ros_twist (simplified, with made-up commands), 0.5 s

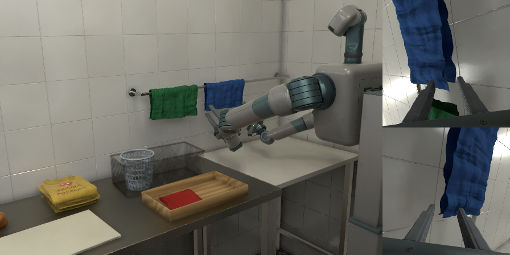R 906 -165 281, 81 6 58, -58 -4 82, 52. L 891 87 292, 82 6 57, 57 4 -82, 52. Base. Camera -841 1286 710, 83 -51 -24, -53 -85 -2

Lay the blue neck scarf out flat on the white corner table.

right_twist: {linear: {x: 0.003, y: 0.000, z: 0.001}, angular: {x: 0.00, y: 0.00, z: 0.00}}
right_gripper: {position: 0.052}
left_twist: {linear: {x: 0.002, y: -0.001, z: 0.001}, angular: {x: 0.00, y: 0.00, z: 0.00}}
left_gripper: {position: 0.052}
cmd_vel: {linear: {x: 0.000, y: 0.000}, angular: {z: 0.000}}
